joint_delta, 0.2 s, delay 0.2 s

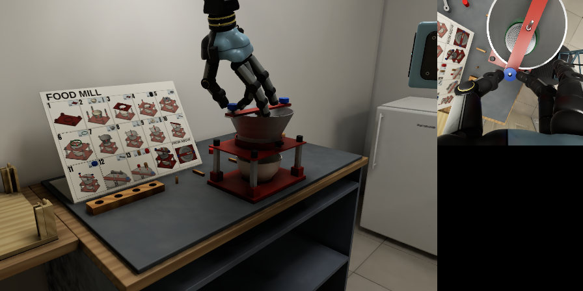R joints 23 36 39 130 -64 46 -115, 544 4 263, 1 -31 -95, -100 -4 0, 23, tips 0 -24 175, 30 94 177, 0 22 177, -30 95 176. Torso joints 686. Base. Camera 175 722 393, 47 -83 -29, -87 -50 0

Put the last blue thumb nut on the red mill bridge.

R494509491500488495511485t500512496i500500500m500481494r500500500 B500500500
